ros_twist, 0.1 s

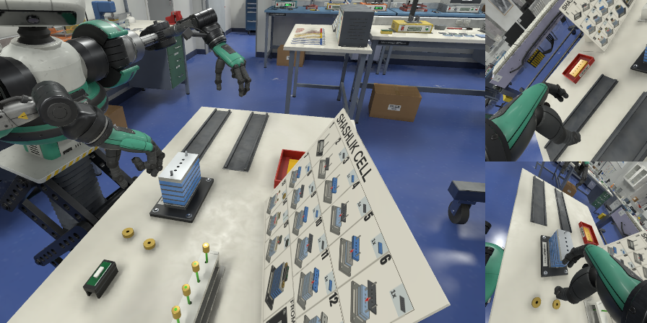R 389 -128 136, 0 -1 -100, 41 91 -1, 49, tips 15 15 124, 24 79 125, 7 79 125, -10 41 66, -22 39 60. L 414 321 183, 0 -1 -100, -98 21 0, 77, tips 15 -1 124, 24 -93 125, 7 -93 126, -10 -40 66, -22 -39 59. Base. Camera 777 -516 496, -30 78 -54, 93 36 0

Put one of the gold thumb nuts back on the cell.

right_twist: {linear: {x: -0.012, y: -0.043, z: -0.063}, angular: {x: 0.01, y: 0.03, z: 0.64}}
right_gripper: {position: 0.049}
right_thumb: {thumb_x: 0.000, thumb_y: 0.000, thumb_z: 0.000}
right_index: {index_x: 0.000, index_y: 0.000, index_z: 0.000}
right_middle: {middle_x: 0.000, middle_y: 0.000, middle_z: 0.000}
right_ring: {ring_x: 0.000, ring_y: 0.000, ring_z: 0.000}
right_little: {little_x: 0.000, little_y: 0.000, little_z: 0.000}
left_twist: {linear: {x: 0.000, y: 0.000, z: 0.000}, angular: {x: 0.00, y: 0.00, z: 0.00}}
left_gripper: {position: 0.077}
left_thumb: {thumb_x: 0.000, thumb_y: 0.000, thumb_z: 0.000}
left_index: {index_x: 0.000, index_y: 0.000, index_z: 0.000}
left_middle: {middle_x: 0.000, middle_y: 0.000, middle_z: 0.000}
left_ring: {ring_x: 0.000, ring_y: 0.000, ring_z: 0.000}
left_little: {little_x: 0.000, little_y: 0.000, little_z: 0.000}
cmd_vel: {linear: {x: 0.000, y: 0.000}, angular: {z: 0.00}}
